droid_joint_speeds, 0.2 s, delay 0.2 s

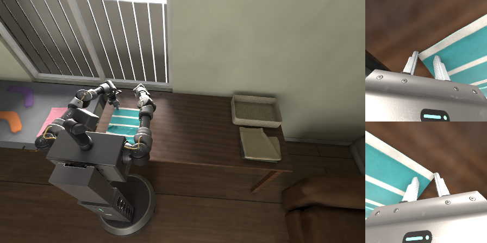R joints 86 -3 -121 35 -68 22 87, 665 -135 21, 0 0 -100, 72 -69 0, 38. L joints 87 -1 -121 37 -67 22 -91, 667 151 20, 0 0 -100, -69 -72 -1, 37. Torso joints 685. Base. Camera -369 -508 1408, 57 3 -82, 10 -99 4

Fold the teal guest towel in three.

[-0.02, -0.01, -0.01, -0.02, 0.01, 0.00, 0.00, 0.66, -0.02, -0.02, -0.02, -0.05, 0.01, 0.02, -0.01, 0.66, 0.000, 0.000, 0.000, 0.00]
